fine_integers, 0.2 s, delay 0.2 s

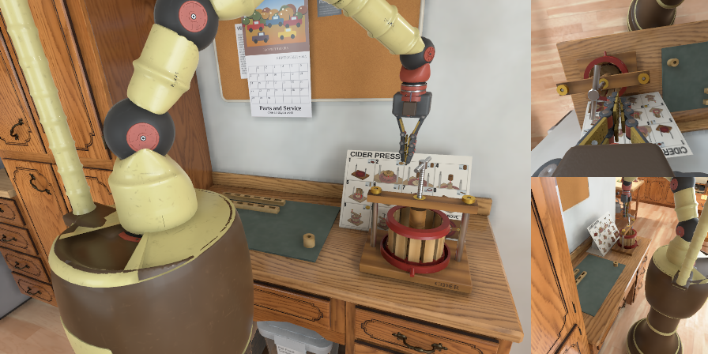R 616 -383 348, -1 2 -100, -4 100 2, 1. Base. Camera -343 -541 699, 76 52 -39, 53 -84 -9
61635,-38268,34770,628,-31361,-237,101,0,0,0

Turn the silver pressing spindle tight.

63741,-42419,34079,5579,-30941,-276,2,-1,-5,0
